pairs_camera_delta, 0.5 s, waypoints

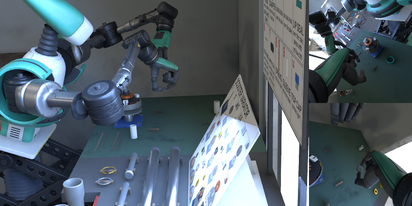R 38 -42 1642, 8 94 32, 81 -25 53, 14, tips 17 27 107, 17 66 108, 7 45 63, -10 43 56, -22 42 51. L 9 -134 1805, 8 94 32, 41 -33 85, 15, tips 17 -25 106, 17 -68 107, 6 -43 74, -10 -40 66, -22 -39 59. Base. Camera 626, -7 -94 -32

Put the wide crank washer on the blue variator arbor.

R: position x=-120 y=-36 z=+56 rotation rx=+2.3 ry=+31.6 rz=+11.1 grip=-14 thumb thumb_x=+0 thumb_y=+5 thumb_z=-2 index index_x=+1 index_y=-6 index_z=-2 middle middle_x=+0 middle_y=+0 middle_z=+0 ring ring_x=+0 ring_y=+0 ring_z=+0 little little_x=+0 little_y=+0 little_z=+0 | L: position x=+0 y=+1 z=+1 thumb thumb_x=-1 thumb_y=+0 thumb_z=+0 index index_x=+0 index_y=+0 index_z=+0 middle middle_x=+0 middle_y=+0 middle_z=+0 ring ring_x=+0 ring_y=-1 ring_z=+0 little little_x=+0 little_y=+0 little_z=+0 | base forward=+0 left=+0 turn_left=+0.0
